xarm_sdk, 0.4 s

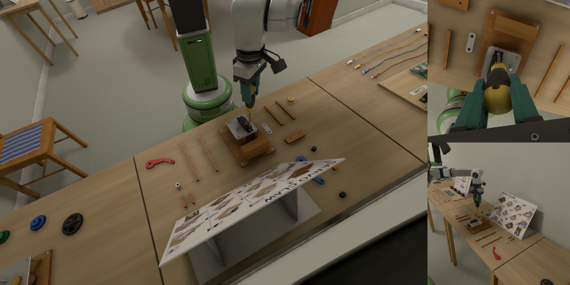R 696 170 240, 0 0 -100, 72 -70 0, 31. Base. Camera 1143 68 648, -58 -6 -81, 11 98 -15
arm.set_servo_cartesian([696.0, 170.1, 239.6, -179.9, 0.0, 45.9])
arm.set_gripper_position(281)
base.move(0.0, 0.0, 0.0)

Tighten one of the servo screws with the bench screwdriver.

arm.set_servo_cartesian([693.5, 171.8, 241.8, -180.0, 0.1, 101.9])
arm.set_gripper_position(196)
base.move(0.3, -0.1, 0.0)
